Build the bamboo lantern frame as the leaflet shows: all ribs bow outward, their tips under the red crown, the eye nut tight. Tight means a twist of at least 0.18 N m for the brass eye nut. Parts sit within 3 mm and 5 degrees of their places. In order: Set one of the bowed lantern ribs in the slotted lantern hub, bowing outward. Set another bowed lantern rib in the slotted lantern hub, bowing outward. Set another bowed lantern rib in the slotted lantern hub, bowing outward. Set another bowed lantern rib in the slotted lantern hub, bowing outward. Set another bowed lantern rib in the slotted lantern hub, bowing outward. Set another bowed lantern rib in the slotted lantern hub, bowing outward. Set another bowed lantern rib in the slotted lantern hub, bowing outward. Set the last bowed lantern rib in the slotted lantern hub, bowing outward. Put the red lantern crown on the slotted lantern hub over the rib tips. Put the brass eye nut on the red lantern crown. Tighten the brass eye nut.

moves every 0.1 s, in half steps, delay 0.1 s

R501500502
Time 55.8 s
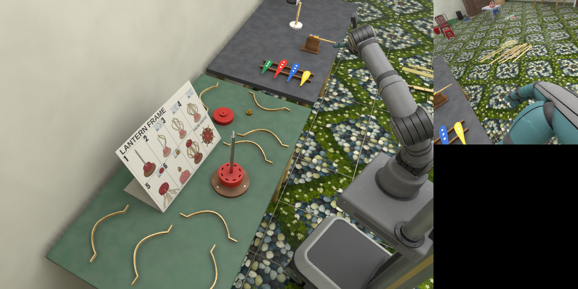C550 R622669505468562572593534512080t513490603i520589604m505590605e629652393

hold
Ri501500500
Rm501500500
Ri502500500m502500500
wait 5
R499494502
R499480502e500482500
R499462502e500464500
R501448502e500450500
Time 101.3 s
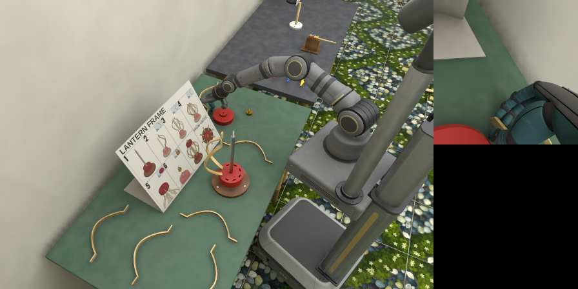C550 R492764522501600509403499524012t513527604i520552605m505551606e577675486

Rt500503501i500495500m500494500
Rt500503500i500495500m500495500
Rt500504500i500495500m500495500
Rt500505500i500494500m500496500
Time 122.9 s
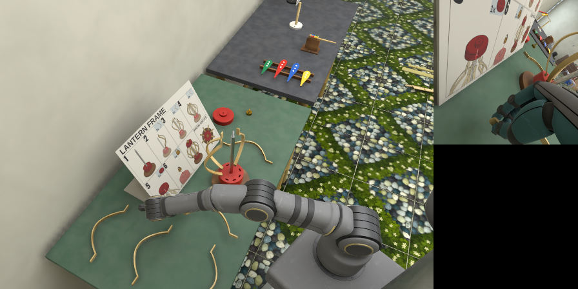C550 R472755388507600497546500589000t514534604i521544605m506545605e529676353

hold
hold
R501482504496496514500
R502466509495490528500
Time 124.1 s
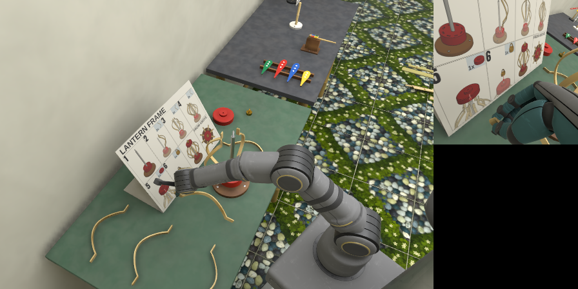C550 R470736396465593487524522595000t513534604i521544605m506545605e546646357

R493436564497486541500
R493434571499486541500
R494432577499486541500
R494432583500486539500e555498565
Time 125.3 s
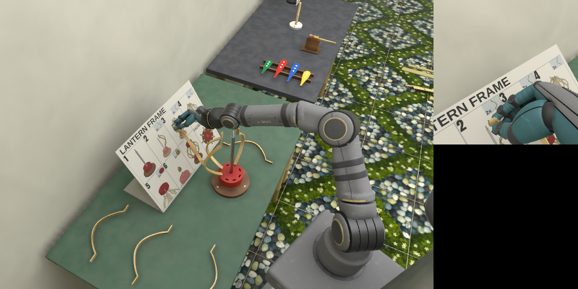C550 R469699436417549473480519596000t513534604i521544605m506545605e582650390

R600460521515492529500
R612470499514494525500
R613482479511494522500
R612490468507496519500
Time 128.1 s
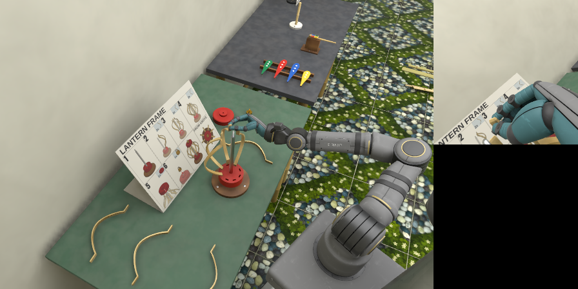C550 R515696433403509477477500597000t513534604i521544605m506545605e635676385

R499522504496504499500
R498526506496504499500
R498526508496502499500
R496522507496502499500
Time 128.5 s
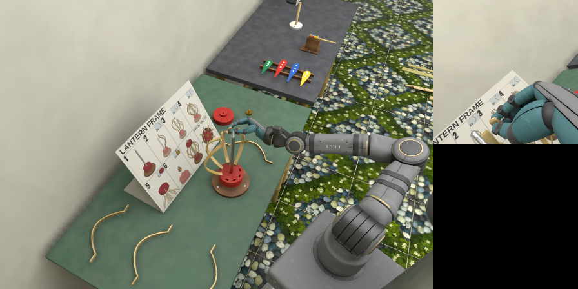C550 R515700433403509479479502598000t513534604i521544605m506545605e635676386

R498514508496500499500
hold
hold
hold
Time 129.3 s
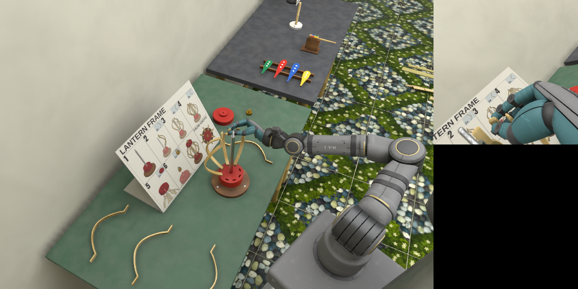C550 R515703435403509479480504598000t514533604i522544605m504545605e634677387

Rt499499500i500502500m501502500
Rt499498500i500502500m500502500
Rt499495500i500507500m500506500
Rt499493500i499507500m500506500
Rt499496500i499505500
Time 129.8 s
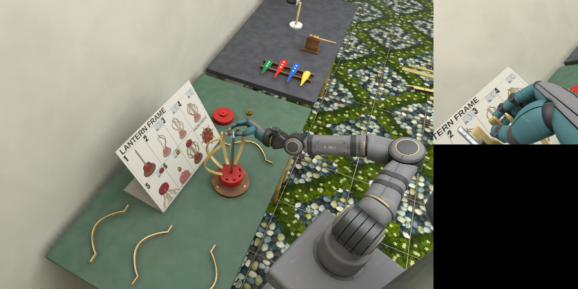C550 R515703435403509479480504598006t513530604i522548605m506549605e634677387

Rt500498500i499502500
Ri499501500
R498498501
hold
R500496500
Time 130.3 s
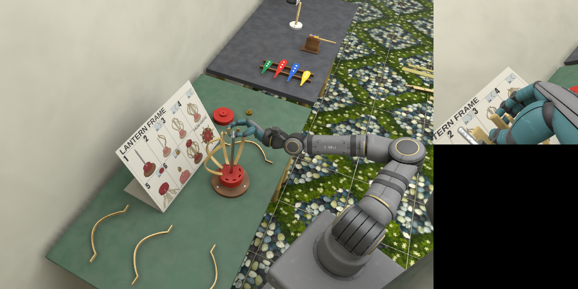C550 R515703435403509479480504598015t513526604i520553605m506553606e634677387

R500494500
R500488500
R498482501
R499474502
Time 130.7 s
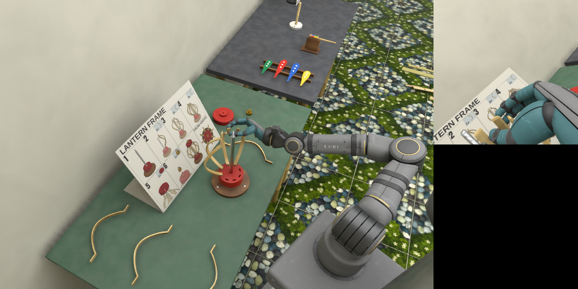C550 R515701435403509479480504598015t513526604i520553605m506553606e634676387

R500468500501500498500
R498460499508494492500
R494452498515486481500
R490450497521480475500
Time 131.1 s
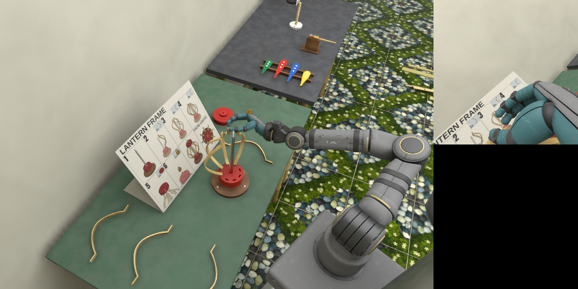C550 R514695434403513478478502597015t513526604i520553605m506553606e634672386

R487454494524480471500e498510506
R480462488524480471500e489502511
R474470482524480471500e480488513
R469480475524480471500e476478512
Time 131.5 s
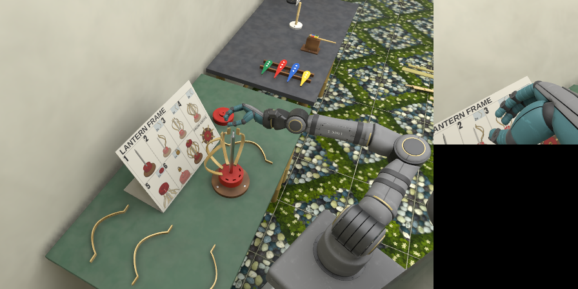C550 R512688433411534469465493593015t513526604i520553605m506553606e633673387

R467488470525480469500
R464498463527482470500
R460506456527482470500
R456516449525484469500
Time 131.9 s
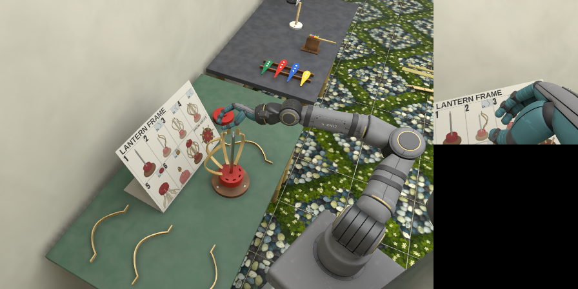C550 R507686428422553466453487587015t513526604i520553605m506553606e628668389

R456524442525484469500
R454534434525486468500
R456540424525486468500e432410467
R457548414523488467500e420400449
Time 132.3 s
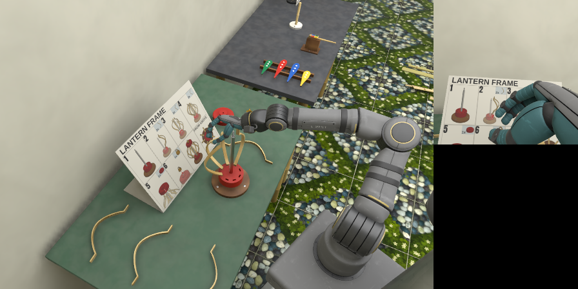C550 R498692415441575470440483578015t513526604i520553605m506553606e619656388

R461558407523488467500e408400434
R467564402523490469500e398404416
R473566401520490470500e391414398
R482568404518492472500e394432388
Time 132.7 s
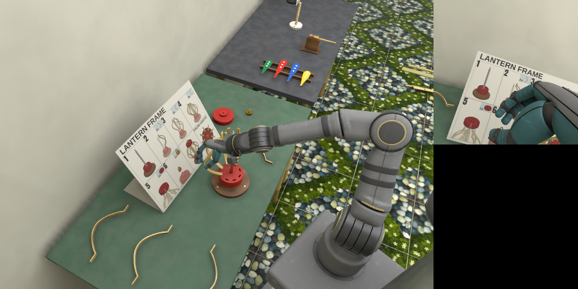C550 R492704398459589479431485571015t513526604i520553605m506553606e603638376

R490566408516494473500e405454393
R498562417513494476500
R503560422512496480500
R509570422509494482500
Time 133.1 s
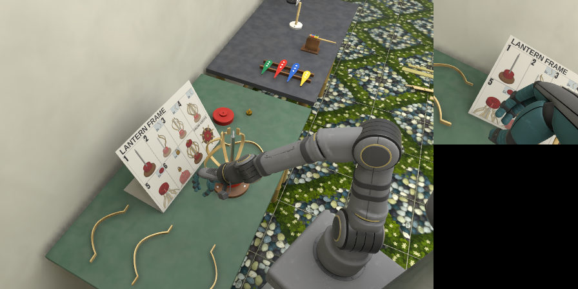C550 R491716382475596486426491567015t513526604i520553605m506553606e585628357

R514580419509494482500
R521588421507492481500
R526592428507490483500
R526594441506488487500e446550570
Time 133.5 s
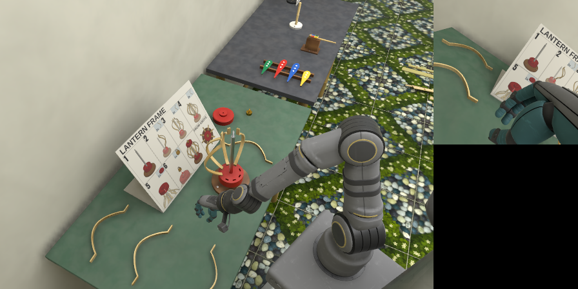C550 R493729369486599491423495564015t513526604i520553605m506553606e578630362

R523590454503488488500e444556568
R519582470502486492500
R515572481501486496500
R511558491499486498500
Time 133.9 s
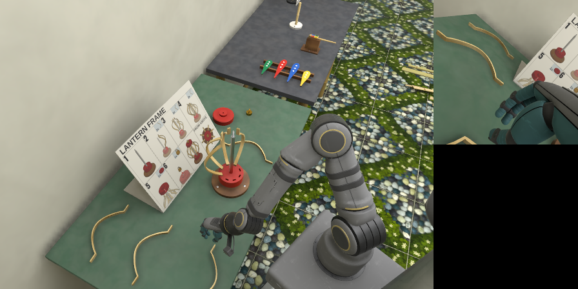C550 R498748359495600493417499556015t513526604i520553605m506553606e568640374

R505544497498488499500
R502526501500490500500
R502510501500496500500
hold
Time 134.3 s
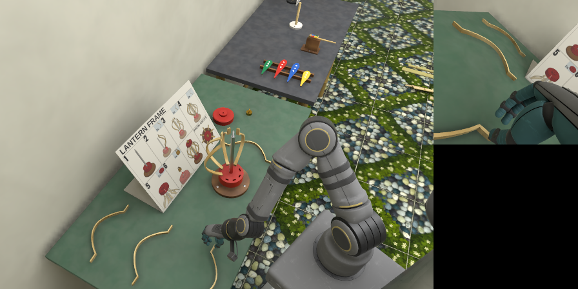C550 R499755358496600492414500550015t513526604i520553605m506553606e564647380

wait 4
R501500502
R501498502
hold
hold
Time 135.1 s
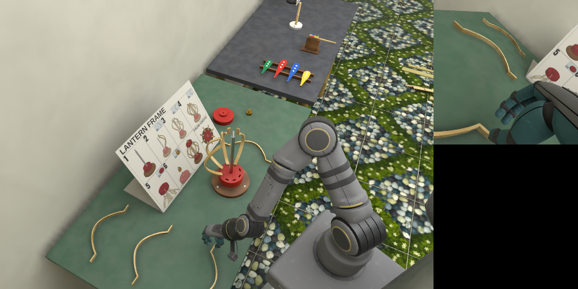C550 R499755358496600492414500550015t513526604i520553605m506553606e564647380

hold
R502514501
R502528501
R502536501
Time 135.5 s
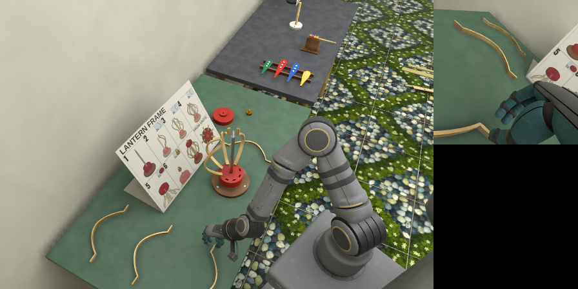C550 R499757358496600492414500550015t513526604i520553605m506553606e564648381

R502534501e484538522
R502528501
R502522501
hold
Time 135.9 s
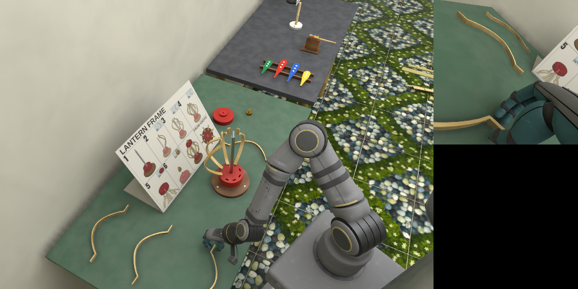C550 R500762358496600492414500550015t513526604i520553605m506553606e561654384

R500504500
Rm499500500
hold
R502502501500500500500
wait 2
Rt500502500i500497500m500498500
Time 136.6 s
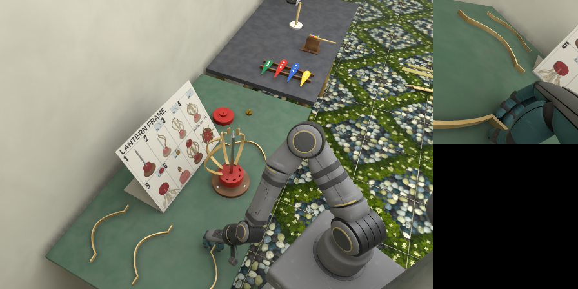C550 R499764358495600493414500550015t513525604i520553605m505553605e560656385

Rt500504500i500495500m500496500
Rt500504500i500495500
Rt500504500i500495500m500496500
Rt500504500i500495500m500496501
Rt500504500i500495500m500496501
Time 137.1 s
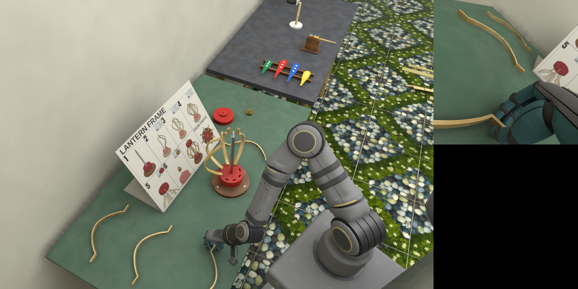C550 R500764358495600493414500550007t513529604i520548605m505549605e560656385

Rt500504500i500495500m500496501
Rt500499500i499499499m500495500
R502502501t500506498i498496498m500498499
Rt502519492i497491496m500493496
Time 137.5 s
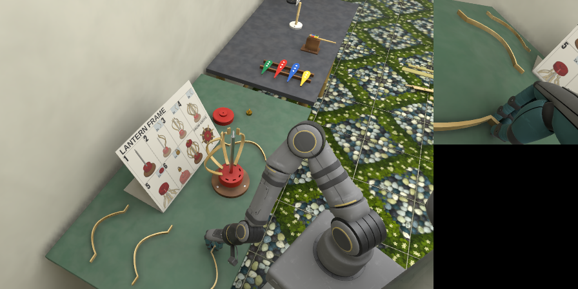C550 R499763358495600493414499550001t513531605i521545606m505545606e560655385

Rt504530485i497486494m499490493
Rt504530483i496485493m499488492
Rt504530484m499487493
Rm500487492
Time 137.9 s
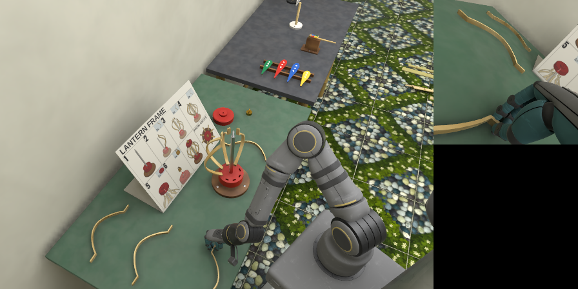C550 R500764358495600493414500550000t513533604i523543605m504545604e560656385

hold
hold
Rt507529484
hold
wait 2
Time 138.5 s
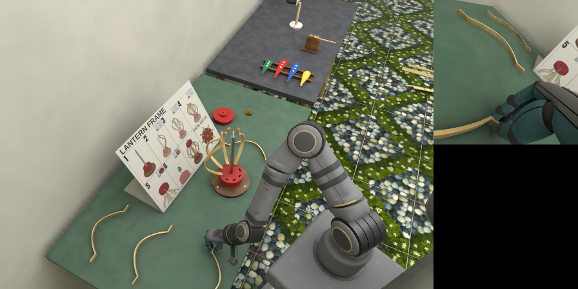C550 R500764358496600493414500550000t512533604i523542605m503545604e560656385

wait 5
R500492500
R500484500
R499470502
R501462502
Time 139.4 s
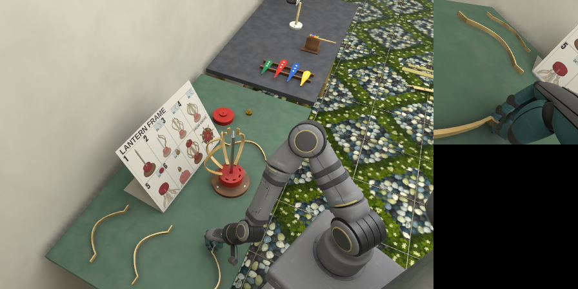C550 R500762358496600493414500550000t513533604i523542605m503545604e560654385

R501456502
R500456500
R500468500
hold
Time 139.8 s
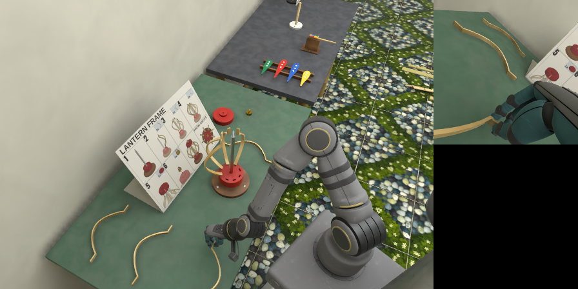C550 R500754358495600493414500550000t513533604i523542605m503545604e564647380

hold
hold
R502480507507500498500e509482484
R505458512514500493500e517460459
R509436519521500491500
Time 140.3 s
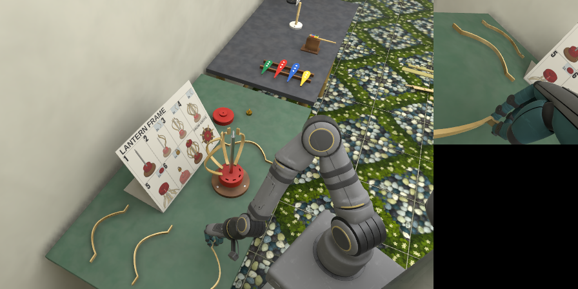C550 R500753358496600494414500550000t513533604i523542605m503545604e565644378

R515426529525498490500
R520414541530498488500
R524406550535500487500
R527404553537500485500
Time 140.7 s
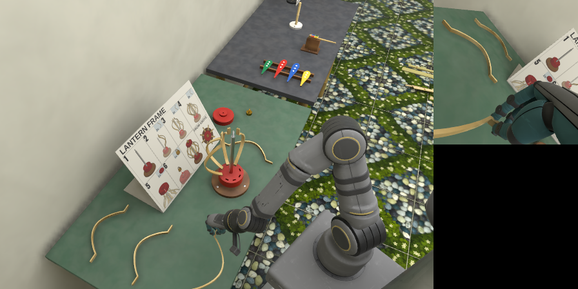C550 R502742362501600507413497550000t513533604i523542605m503545604e573632363

R528408555539500486500
R528414555540500484500
R528420557540502484500
R527424555540502484500
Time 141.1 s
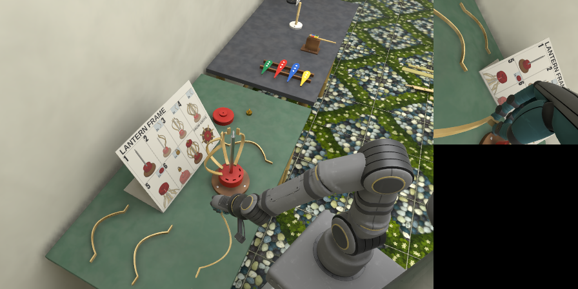C550 R508722374511594533413493548000t513533604i523542605m503545604e583625339

R525430554539500486500
R523436552539500486500e516508450
R523440552540502484500
R523446552540502484500
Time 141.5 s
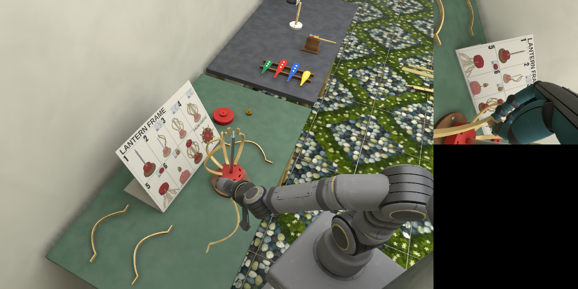C550 R513708385519581555412489546000t513533604i523542605m503545604e588626326

R521450553540502484500
R520456555540502484500
R518462557540502484500
R517468559540502484500
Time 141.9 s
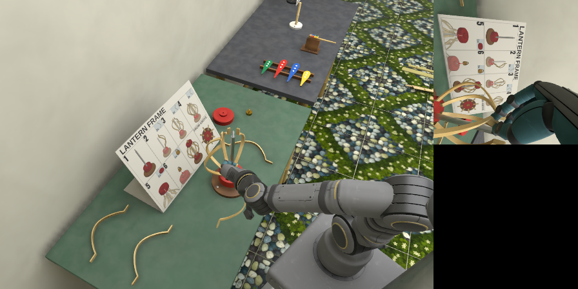C550 R517698395527562573411487544000t513533604i523542605m503545604e588627323

R516472562540500484500
R515478566538502483500
R514482570536502483500
R512488570534502482500
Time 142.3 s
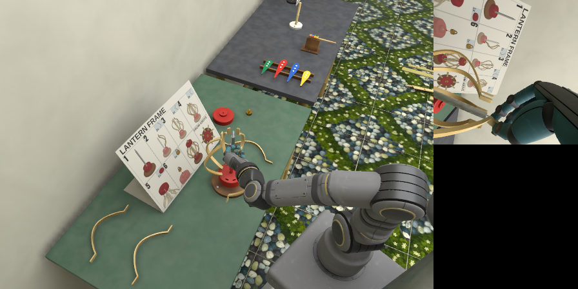C550 R520692406534539586410486542000t513533604i523542605m503544604e584626330

R511494565532500482500e502510644
R509504552525500484500e504520630
R507510537518500486500e500524599
R503510519511502491500
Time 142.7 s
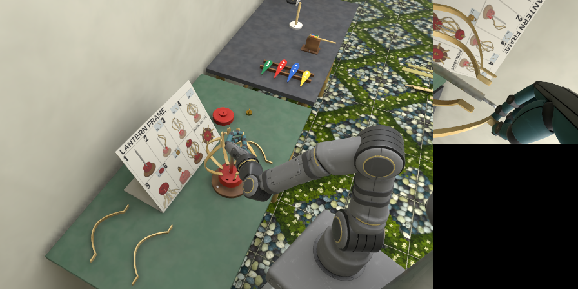C550 R522690418538517591409488540000t513533604i523542605m503544604e584627354

hold
R501502502501500498500
hold
hold
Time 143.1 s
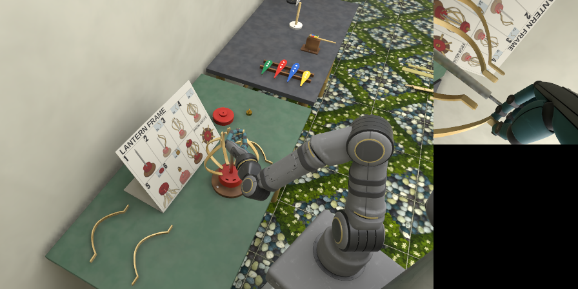C550 R523691421539511591409490540000t513533604i523542605m503544604e583629361

R505508504
R509516506
R507522506
R503522505
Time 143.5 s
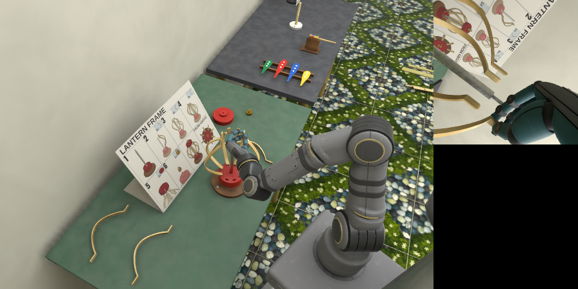C550 R523692421539512591409490540000t513533604i523542605m503544604e583629362

R501522502
R500520500501502498500
R497522497502502499500
R495524496502504499500
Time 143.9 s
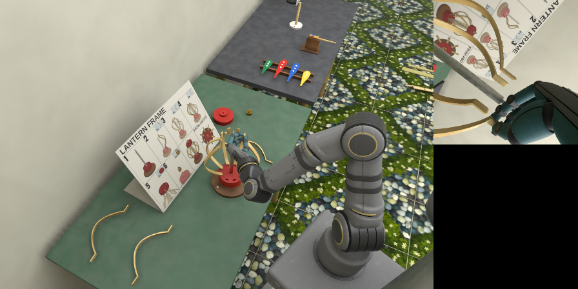C550 R524696421539511591409490540000t513533604i523542605m503544604e582632367

R497526497502504499500
R499526498
R498520499
R500514500
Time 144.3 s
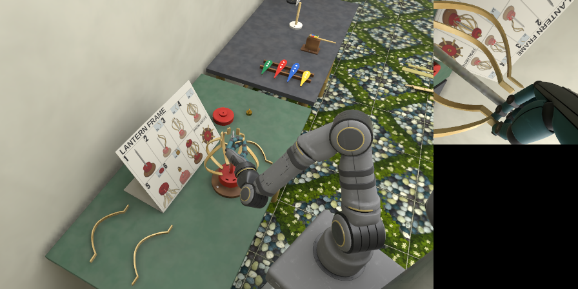C550 R523701420541510591410491542000t513533604i523542605m503544604e578636373

hold
hold
hold
R499502502
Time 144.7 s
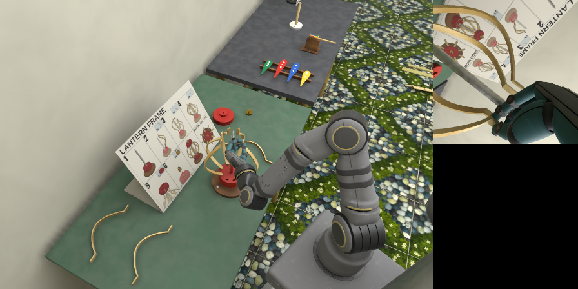C550 R523703420541509591410491542000t513533604i523542605m503544604e577637375

hold
Rt505523489i494490495m501490494
Rt502508497i498496498m500496498
Rt500499500i501500500m499500500
Rt500499500i501501500m499501500
Rt500499500i501502500m499502500
